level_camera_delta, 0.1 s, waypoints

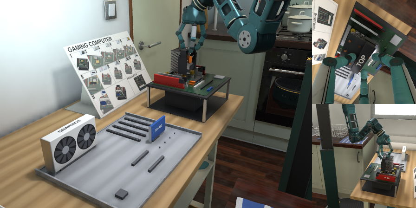R 138 240 1096, -7 100 4, 84 8 -53, 46, tips 0 -32 153, 27 16 153, -27 16 152. Base. Camera 488, 0 41 91, 100 0 0

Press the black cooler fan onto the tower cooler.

R500481500500500499501t500500500i500500500m499500500 B501500500
